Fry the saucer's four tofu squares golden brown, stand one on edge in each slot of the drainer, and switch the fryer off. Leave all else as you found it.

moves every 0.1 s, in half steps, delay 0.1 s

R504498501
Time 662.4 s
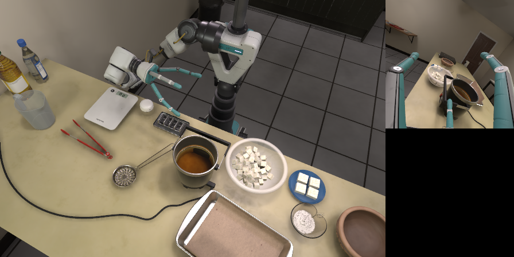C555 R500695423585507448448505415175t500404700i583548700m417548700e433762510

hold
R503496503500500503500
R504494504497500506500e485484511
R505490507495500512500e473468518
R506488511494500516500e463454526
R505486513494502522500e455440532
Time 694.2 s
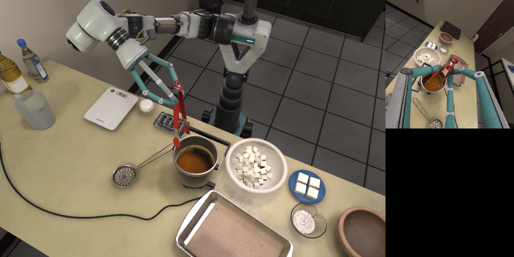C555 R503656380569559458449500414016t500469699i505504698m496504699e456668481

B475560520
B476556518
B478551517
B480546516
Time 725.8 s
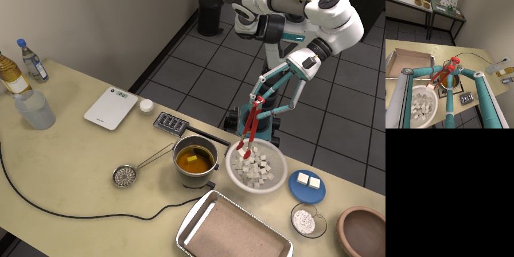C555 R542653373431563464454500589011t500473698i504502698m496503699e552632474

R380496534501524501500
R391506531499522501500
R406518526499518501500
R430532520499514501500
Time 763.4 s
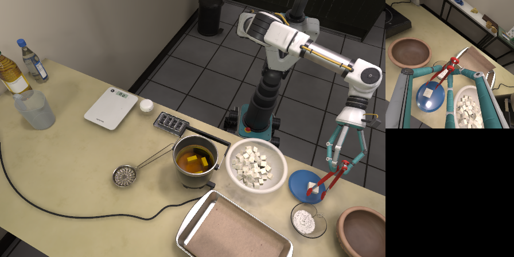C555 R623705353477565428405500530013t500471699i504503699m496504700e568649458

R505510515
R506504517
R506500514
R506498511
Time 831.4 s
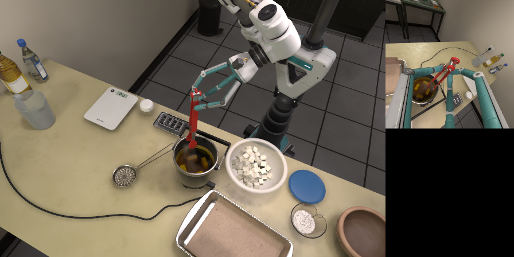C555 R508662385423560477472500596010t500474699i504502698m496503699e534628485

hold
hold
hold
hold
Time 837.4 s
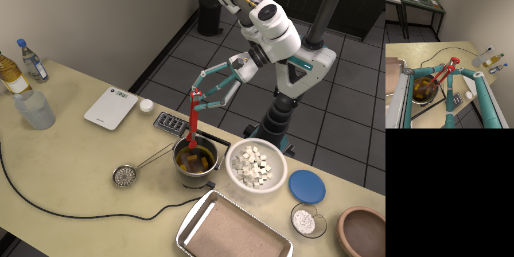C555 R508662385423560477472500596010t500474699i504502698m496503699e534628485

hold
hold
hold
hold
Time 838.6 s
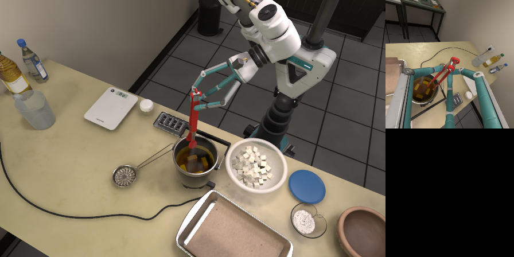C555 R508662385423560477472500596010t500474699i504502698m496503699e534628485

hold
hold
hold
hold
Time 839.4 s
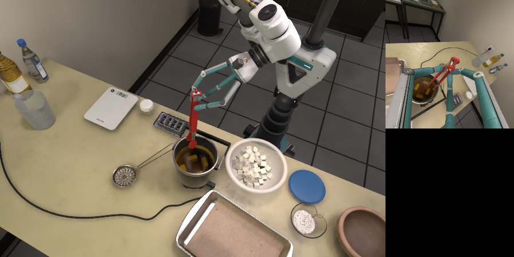C555 R508662385423560477472500596010t500474699i504502698m496503699e534628485

hold
hold
hold
hold
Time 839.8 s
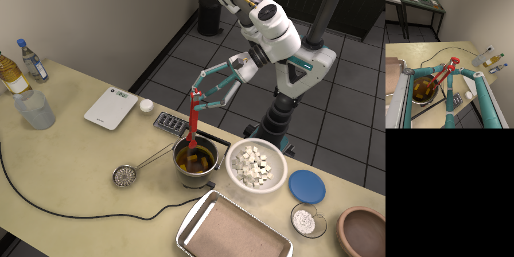C555 R508662385423560477472500596010t500474699i504502698m496503699e534628485

hold
hold
hold
hold
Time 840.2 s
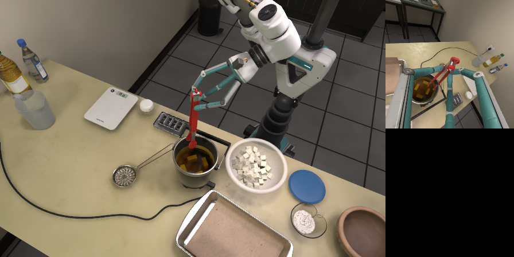C555 R508662385423560477472500596010t500474699i504502698m496503699e534628485

hold
hold
hold
hold
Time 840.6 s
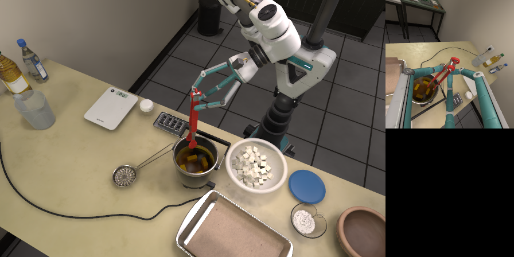C555 R508662385423560477472500596010t500474699i504502698m496503699e534628485

hold
hold
hold
hold
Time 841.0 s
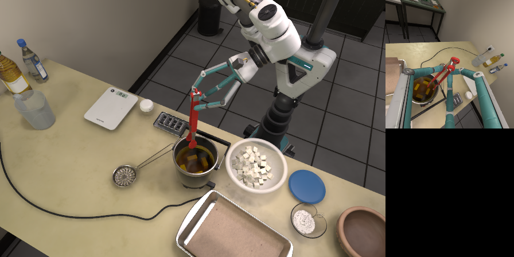C555 R508662385423560477472500596010t500474699i504502698m496503699e534628485

hold
hold
hold
hold
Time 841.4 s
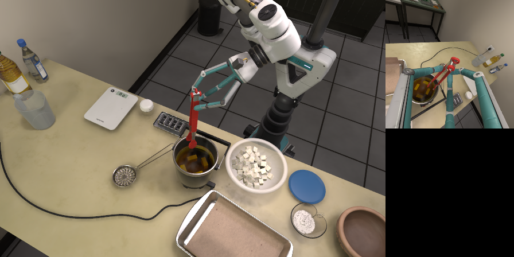C555 R508662385423560477472500596010t500474699i504502698m496503699e534628485

hold
hold
hold
hold
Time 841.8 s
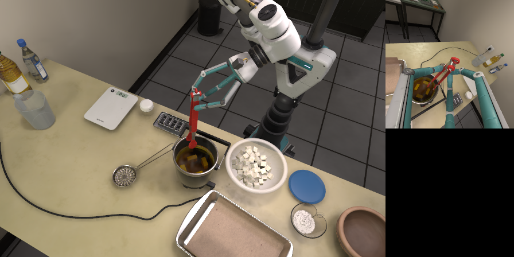C555 R508662385423560477472500596010t500474699i504502698m496503699e534628485

hold
hold
hold
hold
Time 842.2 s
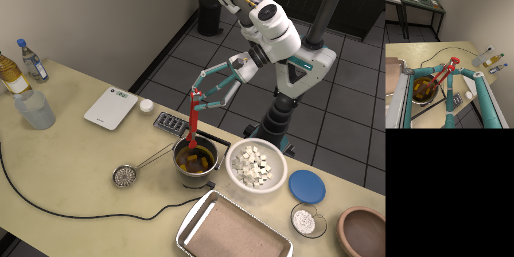C555 R508662385423560477472500596010t500474699i504502698m496503699e534628485

hold
hold
hold
hold
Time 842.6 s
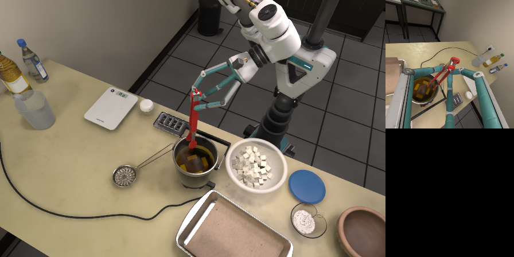C555 R508662385423560477472500596010t500474699i504502698m496503699e534628485

hold
hold
hold
hold
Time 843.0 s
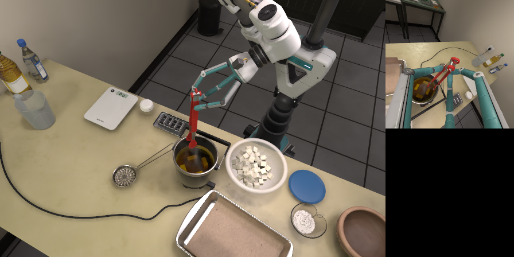C555 R508662385423560477472500596010t500474699i504502698m496503699e534628485

hold
hold
hold
hold
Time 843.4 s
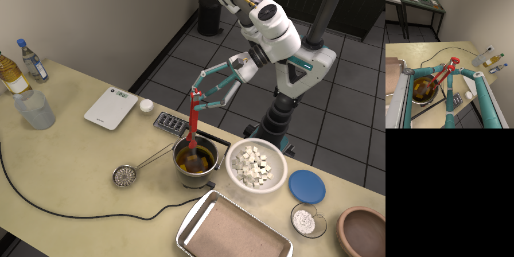C555 R508662385423560477472500596010t500474699i504502698m496503699e534628485

hold
hold
hold
hold
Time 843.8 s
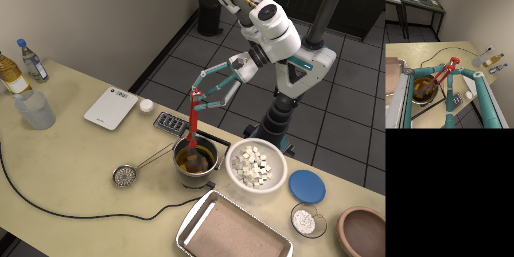C555 R508662385423560477472500596010t500474699i504502698m496503699e534628485

hold
hold
hold
hold
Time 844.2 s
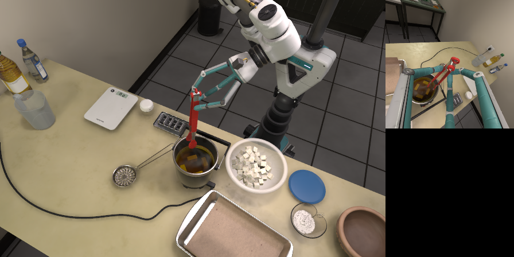C555 R508662385423560477472500596010t500474699i504502698m496503699e534628485

hold
hold
hold
hold
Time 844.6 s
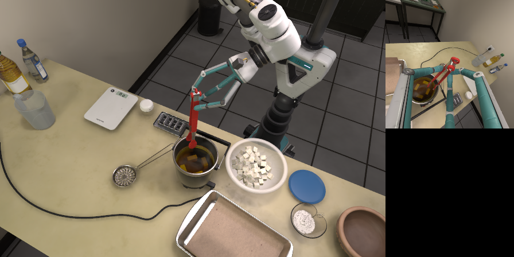C555 R508662385423560477472500596010t500474699i504502698m496503699e534628485

hold
hold
hold
hold
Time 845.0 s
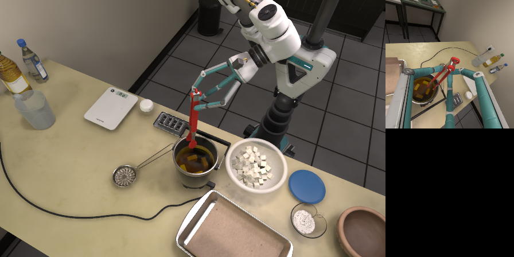C555 R508662385423560477472500596010t500474699i504502698m496503699e534628485

hold
hold
hold
hold
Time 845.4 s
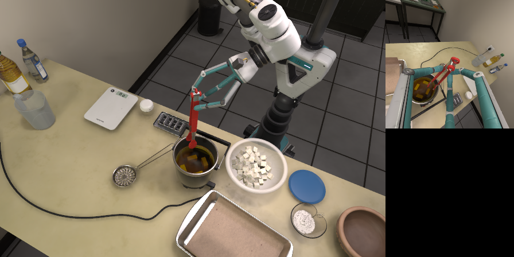C555 R508662385423560477472500596010t500474699i504502698m496503699e534628485

hold
hold
hold
hold
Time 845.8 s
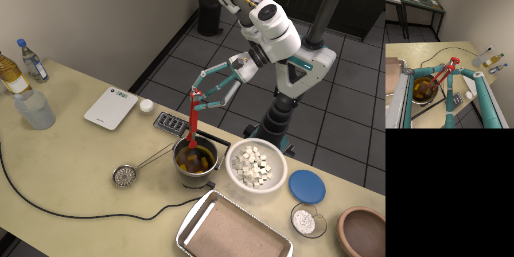C555 R508662385423560477472500596010t500474699i504502698m496503699e534628485

hold
hold
hold
hold
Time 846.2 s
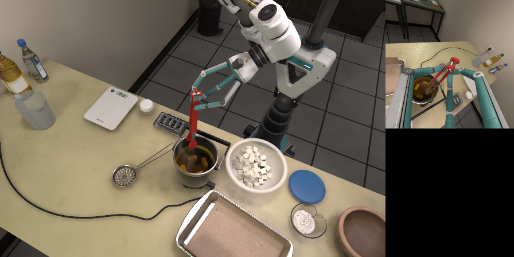C555 R508662385423560477472500596010t500474699i504502698m496503699e534628485

hold
hold
hold
hold
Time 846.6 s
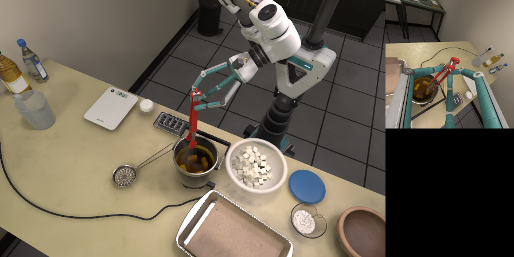C555 R508662385423560477472500596010t500474699i504502698m496503699e534628485

hold
hold
hold
hold
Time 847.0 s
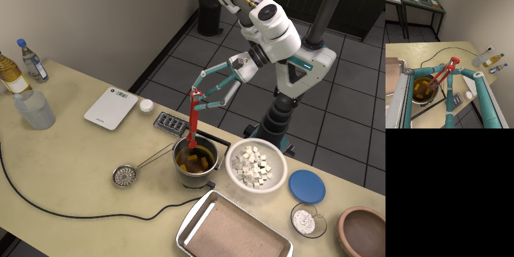C555 R508662385423560477472500596010t500474699i504502698m496503699e534628485

hold
hold
hold
hold
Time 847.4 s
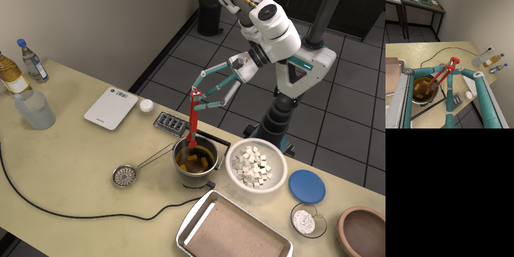C555 R508662385423560477472500596010t500474699i504502698m496503699e534628485

hold
hold
hold
hold
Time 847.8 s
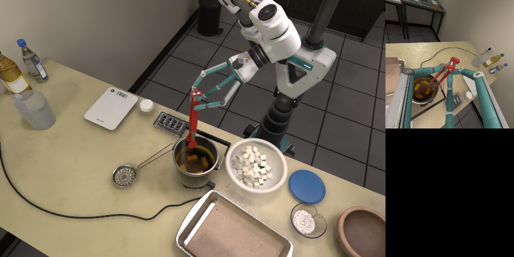C555 R508662385423560477472500596010t500474699i504502698m496503699e534628485

hold
hold
hold
hold
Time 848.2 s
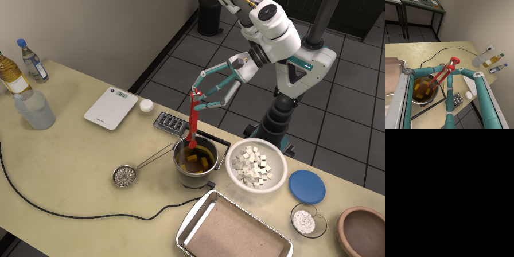C555 R508662385423560477472500596010t500474699i504502698m496503699e534628485

hold
hold
hold
hold
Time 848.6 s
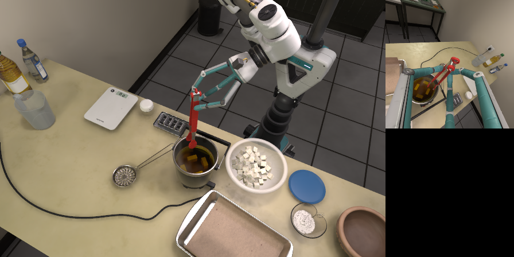C555 R508662385423560477472500596010t500474699i504502698m496503699e534628485

hold
hold
hold
hold
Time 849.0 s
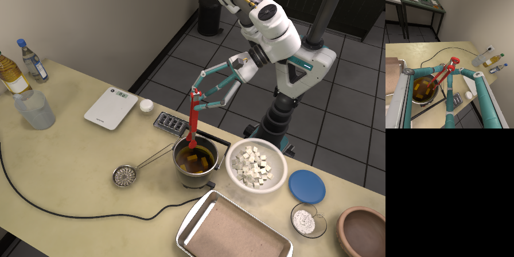C555 R508662385423560477472500596010t500474699i504502698m496503699e534628485

hold
hold
hold
hold
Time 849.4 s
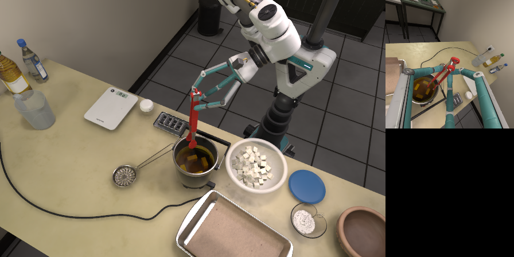C555 R508662385423560477472500596010t500474699i504502698m496503699e534628485

hold
hold
hold
hold
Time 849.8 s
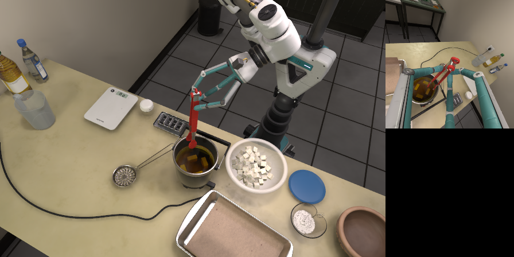C555 R508662385423560477472500596010t500474699i504502698m496503699e534628485

hold
hold
hold
hold
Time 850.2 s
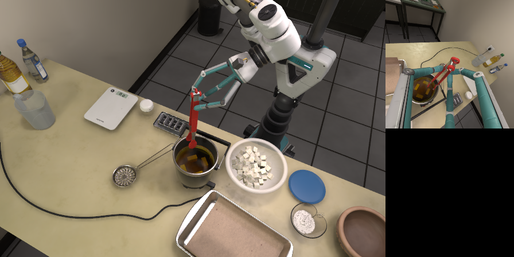C555 R508662385423560477472500596010t500474699i504502698m496503699e534628485

hold
hold
hold
hold
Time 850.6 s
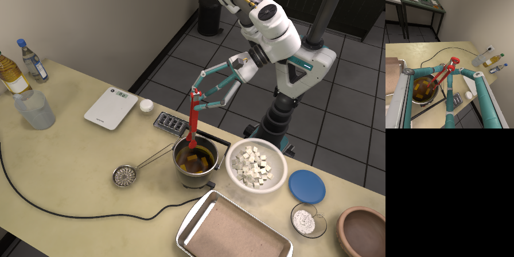C555 R508662385423560477472500596010t500474699i504502698m496503699e534628485

hold
hold
hold
hold
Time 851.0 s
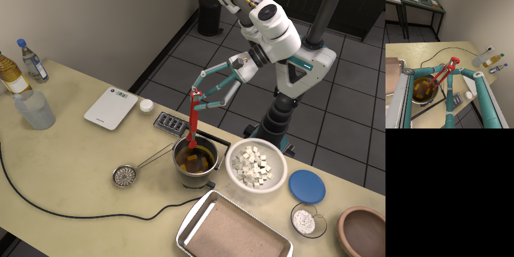C555 R508662385423560477472500596010t500474699i504502698m496503699e534628485

hold
hold
hold
hold
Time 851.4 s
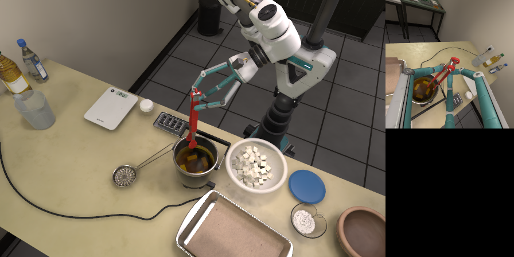C555 R508662385423560477472500596010t500474699i504502698m496503699e534628485

hold
hold
hold
hold
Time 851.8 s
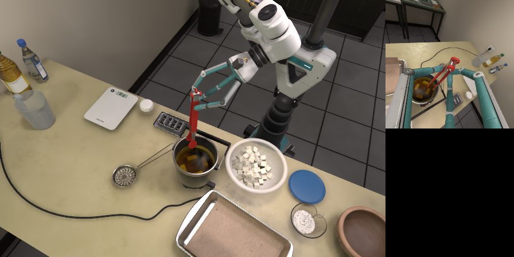C555 R508662385423560477472500596010t500474699i504502698m496503699e534628485

hold
hold
hold
hold
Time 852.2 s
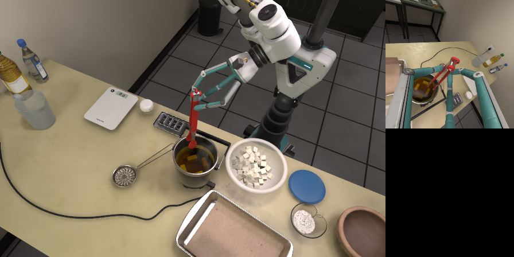C555 R508662385423560477472500596010t500474699i504502698m496503699e534628485

hold
hold
hold
hold
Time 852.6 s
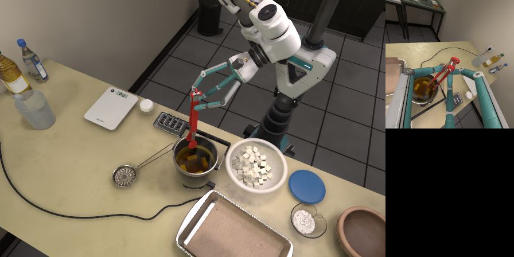C555 R508662385423560477472500596010t500474699i504502698m496503699e534628485

hold
hold
hold
hold
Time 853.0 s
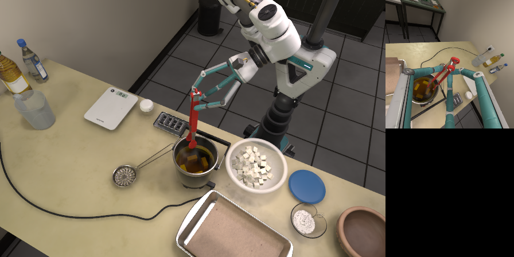C555 R508662385423560477472500596010t500474699i504502698m496503699e534628485

hold
hold
hold
hold
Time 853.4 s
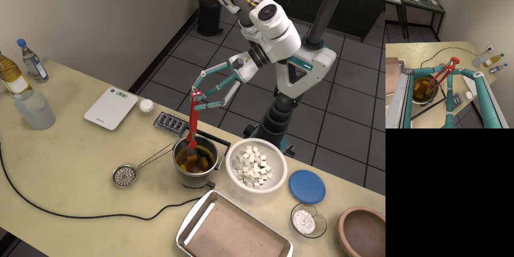C555 R508662385423560477472500596010t500474699i504502698m496503699e534628485

hold
hold
hold
hold
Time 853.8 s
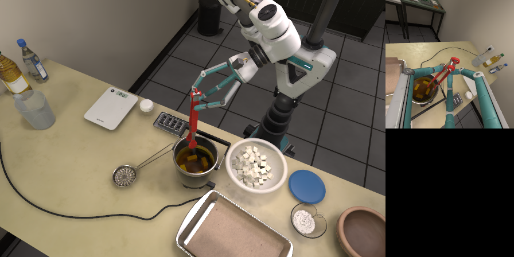C555 R508662385423560477472500596010t500474699i504502698m496503699e534628485

hold
hold
hold
hold
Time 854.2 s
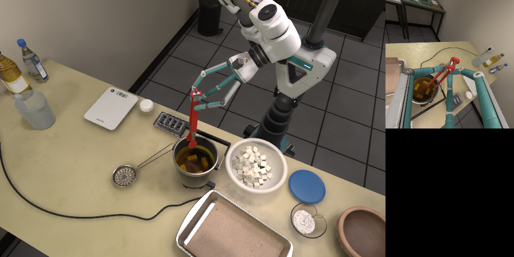C555 R508662385423560477472500596010t500474699i504502698m496503699e534628485

hold
hold
hold
hold
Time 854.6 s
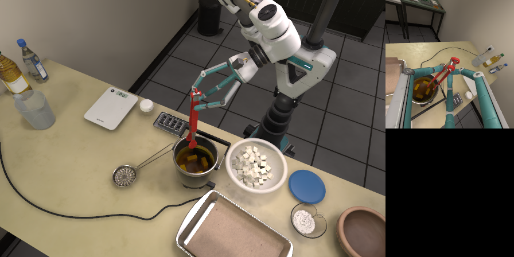C555 R508662385423560477472500596010t500474699i504502698m496503699e534628485

hold
hold
hold
hold
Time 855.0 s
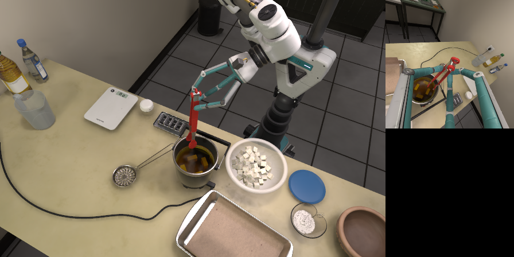C555 R508662385423560477472500596010t500474699i504502698m496503699e534628485

hold
hold
hold
hold
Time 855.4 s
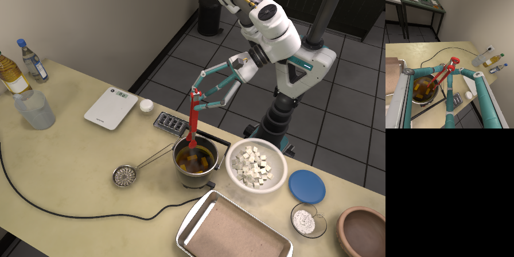C555 R508662385423560477472500596010t500474699i504502698m496503699e534628485

hold
hold
hold
hold
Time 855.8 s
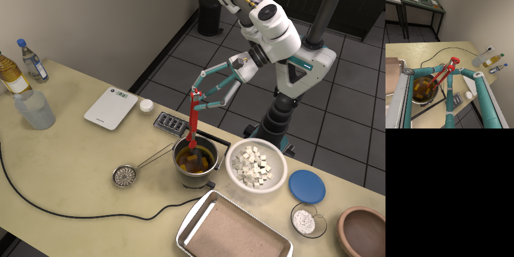C555 R508662385423560477472500596010t500474699i504502698m496503699e534628485

hold
hold
hold
hold
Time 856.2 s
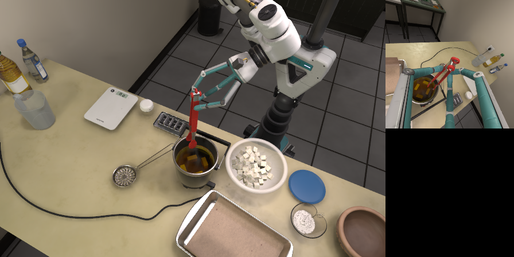C555 R508662385423560477472500596010t500474699i504502698m496503699e534628485

hold
hold
hold
hold
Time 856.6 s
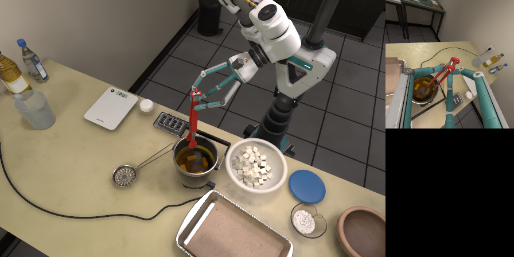C555 R508662385423560477472500596010t500474699i504502698m496503699e534628485

hold
hold
hold
hold
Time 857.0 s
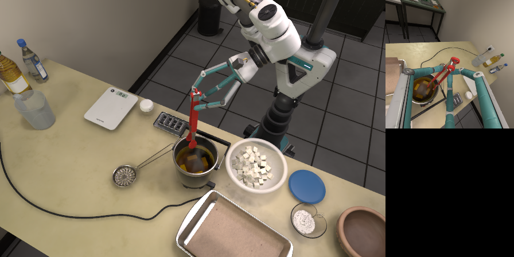C555 R508662385423560477472500596010t500474699i504502698m496503699e534628485

hold
hold
hold
hold
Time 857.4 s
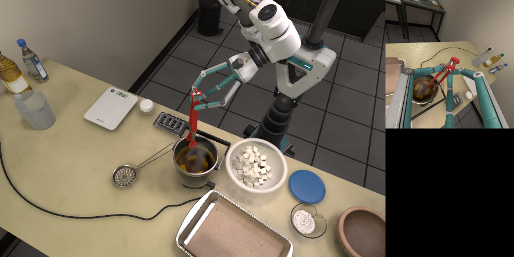C555 R508662385423560477472500596010t500474699i504502698m496503699e534628485

hold
hold
hold
hold
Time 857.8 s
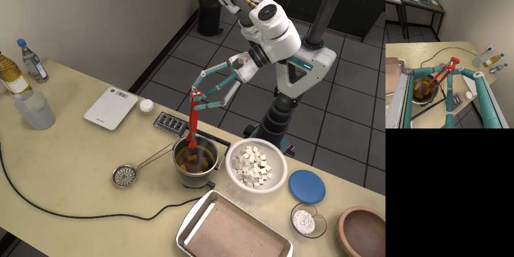C555 R508662385423560477472500596010t500474699i504502698m496503699e534628485

hold
hold
hold
hold
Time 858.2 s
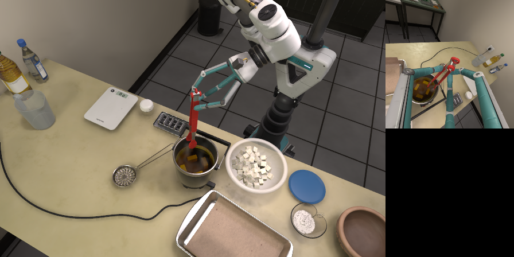C555 R508662385423560477472500596010t500474699i504502698m496503699e534628485

hold
hold
hold
hold
